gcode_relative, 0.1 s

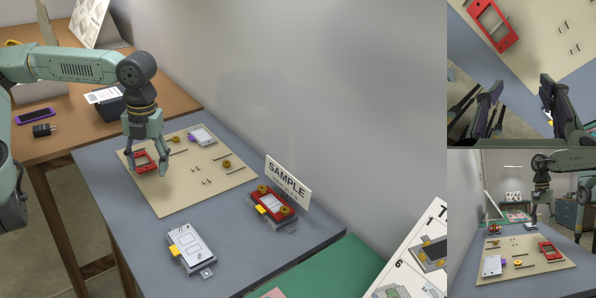R 565 -4 95, -6 -5 -100, 58 -82 0, 68. Base. Camera 165 -621 673, 59 54 -59, 68 -73 1

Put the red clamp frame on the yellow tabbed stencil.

G91 G1 X9.1 Y20.1 Z0.0 A-0.2 B0.4 C5.8 S68.1
